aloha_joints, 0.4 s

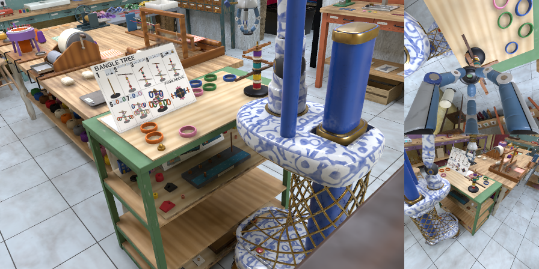R joints 41 3 17 100 0 77 30, 404 -153 1186, 1 1 -100, 58 -81 0, 28, tips 0 -22 146, 16 7 147, -23 13 147. Torso joints 577. Base. Camera -629 960 1560, 67 -53 -51, -65 -76 -7
[0.715, 0.045, 0.299, 1.748, -0.001, 1.340, 0.532, 0.20, 0.000, -0.022, 0.146, 0.016, 0.007, 0.147, -0.023, 0.013, 0.147, 0.577, 0.000, 0.000, 0.000]

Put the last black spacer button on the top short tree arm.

[0.779, 0.129, 0.227, 1.601, -0.017, 1.406, 0.413, 0.09, 0.000, -0.014, 0.143, 0.005, 0.002, 0.141, -0.010, 0.006, 0.142, 0.577, 0.000, 0.000, 0.000]
